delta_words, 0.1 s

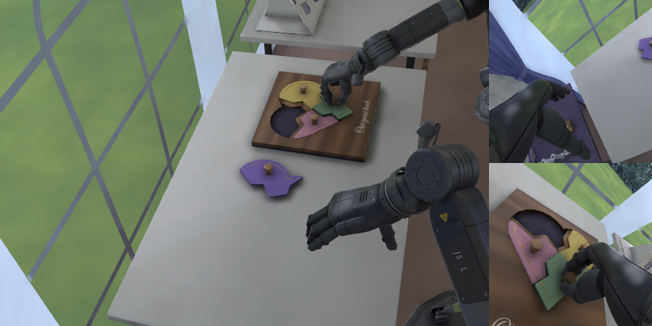R 150 1059 1190, -2 100 2, -87 -3 49, 9, tips 15 33 124, 24 58 125, 6 56 125, -10 42 58, -22 40 53. L 101 762 529, -1 100 0, 96 0 -27, 96, tips 15 12 123, 21 -106 124, 4 -106 125, -13 -107 122, -28 -104 102. Base. Camera 1905, -7 73 68, 100 9 0

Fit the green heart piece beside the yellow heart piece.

R down 4 close 9t499506498i499496499m500496498r500500500l500500501 L right 0 B500500500
